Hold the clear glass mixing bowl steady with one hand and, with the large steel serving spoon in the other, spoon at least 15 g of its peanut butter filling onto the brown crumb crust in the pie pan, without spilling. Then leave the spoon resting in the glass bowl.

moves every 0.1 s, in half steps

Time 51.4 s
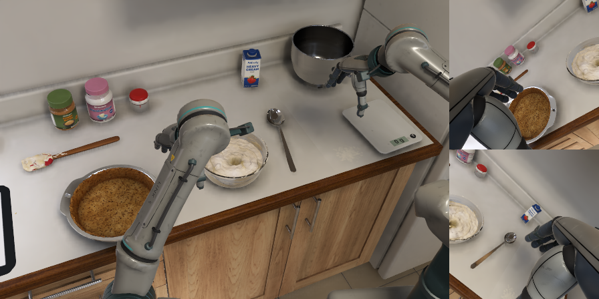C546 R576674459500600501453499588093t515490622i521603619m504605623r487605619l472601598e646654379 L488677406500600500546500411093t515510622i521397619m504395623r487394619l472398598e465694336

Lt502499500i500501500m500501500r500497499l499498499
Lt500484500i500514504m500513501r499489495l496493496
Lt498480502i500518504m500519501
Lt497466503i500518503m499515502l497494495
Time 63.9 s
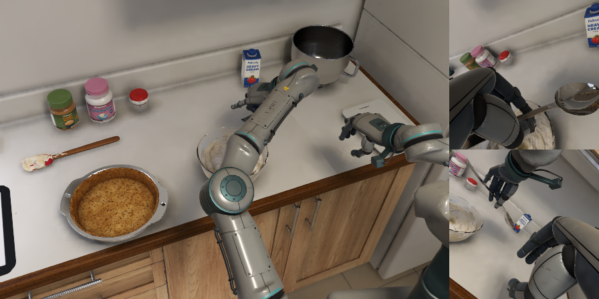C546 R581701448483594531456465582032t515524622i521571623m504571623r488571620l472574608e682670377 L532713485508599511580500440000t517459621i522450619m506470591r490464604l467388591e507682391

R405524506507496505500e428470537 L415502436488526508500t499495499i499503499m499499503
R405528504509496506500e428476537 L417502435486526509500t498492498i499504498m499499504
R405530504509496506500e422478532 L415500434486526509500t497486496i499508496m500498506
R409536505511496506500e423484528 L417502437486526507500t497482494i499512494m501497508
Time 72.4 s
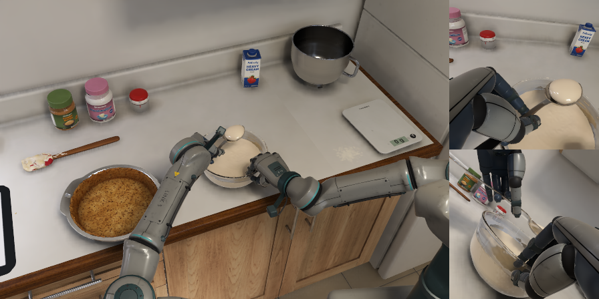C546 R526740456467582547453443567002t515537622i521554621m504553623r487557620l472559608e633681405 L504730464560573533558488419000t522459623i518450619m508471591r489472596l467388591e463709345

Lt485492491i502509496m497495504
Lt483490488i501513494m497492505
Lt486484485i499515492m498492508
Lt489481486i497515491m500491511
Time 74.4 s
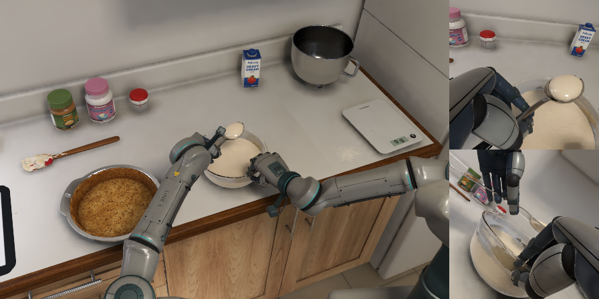C546 R526740456467582547453443567002t515537622i521554621m504553623r487557620l472559608e633681405 L504730464560573533558488419000t514457617i520447620m503470589r489469598l467388591e463709345

hold
hold
Lt503485492i503509496m503499506
Lt504485492i503512495m503498507
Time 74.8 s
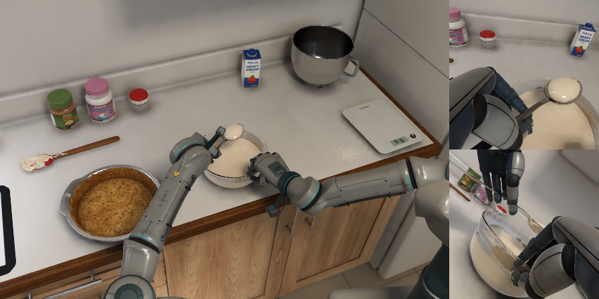C546 R526740456467582547453443567002t515537622i521554621m504553623r487557620l472559608e633681405 L504730464560573533558488419000t515457618i518447620m504470588r489469597l467388591e463709345

Li502514493
Lt500485492i499516492m502496509
Lt498485492m501494510r500502497
Lt496484491i498513494m501493511
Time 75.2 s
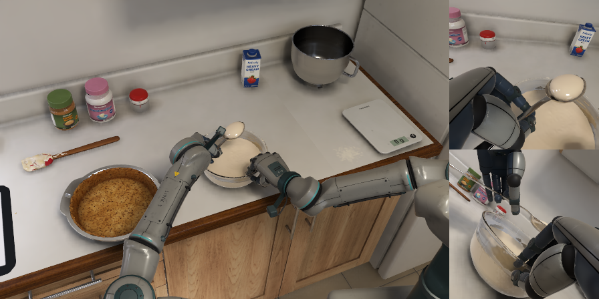C546 R526740456467582547453443567002t515537622i521554621m504553623r487557620l472559608e633681405 L504730464560573533558488419000t519457618i523448619m507471589r489470597l467388591e463709345

hold
Lt499485492i497506498m499499504
Lt496485491i497511495m498498506
Lt494485491i497515493m497497508
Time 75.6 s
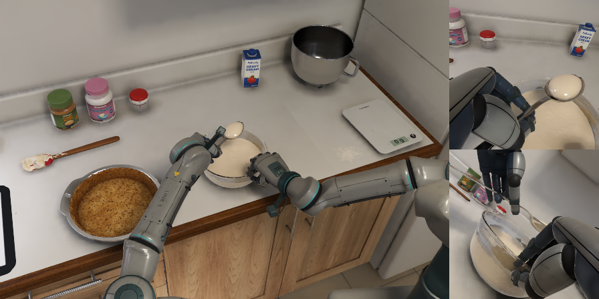C546 R526740456467582547453443567002t515537622i521554621m504553623r487557620l472559608e633681405 L504730464560573533558488419000t518457617i522447620m506471589r489469597l467388591e463709345

Lt494484491i498516492m498496509
Li499516492m500495510
Lm502493511
hold
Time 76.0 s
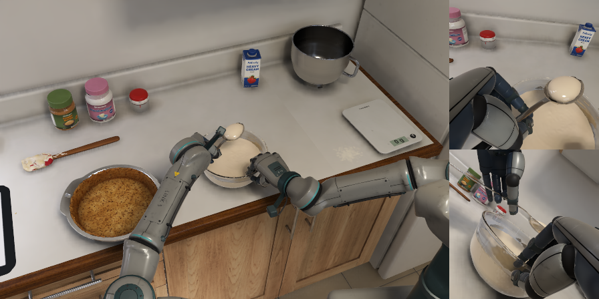C546 R526740456467582547453443567002t515537622i521554621m504553623r487557620l472559608e633681405 L504730464560573533558488419000t515458617i518448619m504471589r489469597l467388591e463709345

L487498493t503484492i502505498m502498504
L469498484m503497508
L448494473498500498500
L435492467496502497500t499486492i501511496m502496509
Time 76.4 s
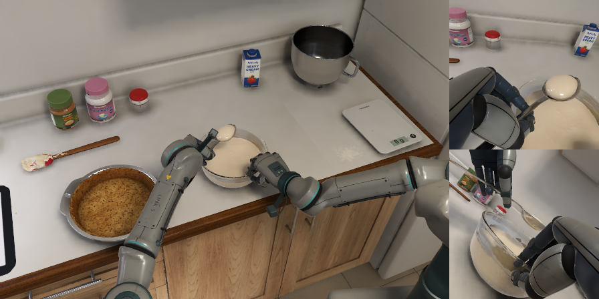C546 R526740456467582547453443567002t515537622i521554621m504553623r487557620l472559608e633681405 L498729461561573532558488420000t519456617i521446620m506470589r489470596l467388591e463710341

L424492463t496486492i500514494m501495509r500502498
L420492460498502500500t494486492i499515494m500494510
Rm500497499l502498500 L418492459496502499500
L418492459496502499500
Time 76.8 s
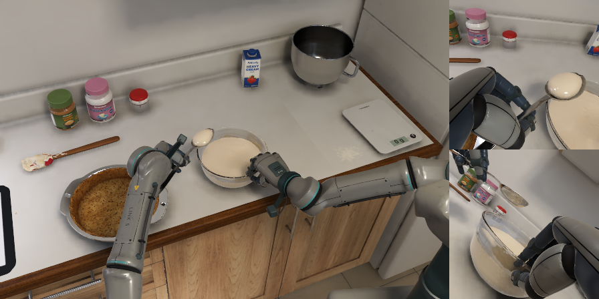C546 R526740456467582547453443567002t515537622i521554621m504553623r487557620l472559608e633681405 L480727453562573530557485419000t519456617i524447620m507470589r489469598l467388591e462713333

L420494462496502499500
L418496459
L420498460498500500500
L422500460498500500500
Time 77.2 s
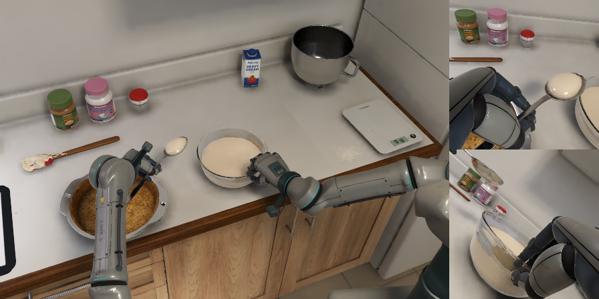C546 R526740456467582547453443567002t515537622i521554621m504553623r487557620l472559608e633681405 L463726444562573528556484419000t519456617i523447620m507470589r489469598l467388591e462716328

L418502459
L420504462
L420504462498500500500
L420504460
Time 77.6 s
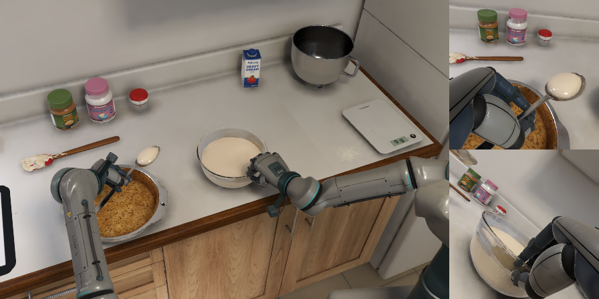C546 R526740456467582547453443567002t515537622i521554621m504553623r487557620l472559608e633681405 L445727436562573527556483419000t519456617i523447620m507470589r489469598l467388591e462716327

L422504460
L422506462500500502500
L420506462
Rt503515494l500498500 L420506460
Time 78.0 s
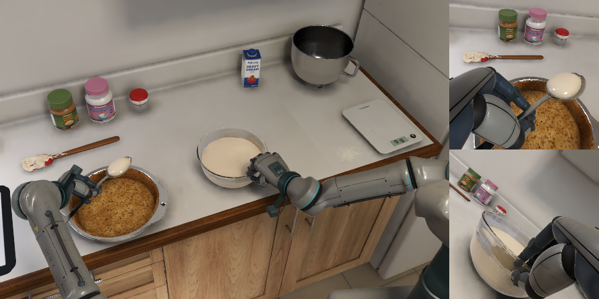C546 R526740456467582547453443567002t515537622i521554621m504553623r487557620l472559608e633681405 L427728427562574527556483419000t519456617i523447620m507470589r489469598l467388591e462715329

L436504471500504510500
L460498488504510523500
L480494498506514530500
L493492505508514532500
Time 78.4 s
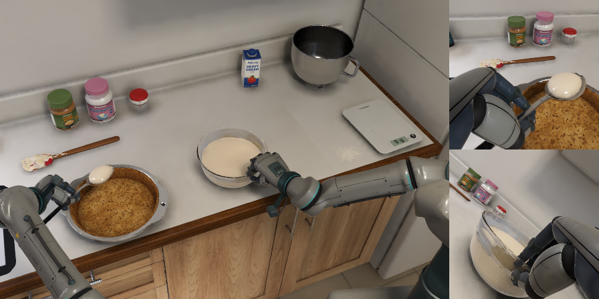C546 R526740456467582547453443567002t515537622i521554621m504553623r487557620l472559608e633681405 L417728424553581525552493415000t519456617i523447620m507470589r489469598l467388591e462713332

L498492508510514533500
L500492508510514533500
L501492506510514533500t497486492i497511495m498499504
L503492507510514533500t495486492i497514494m497498507
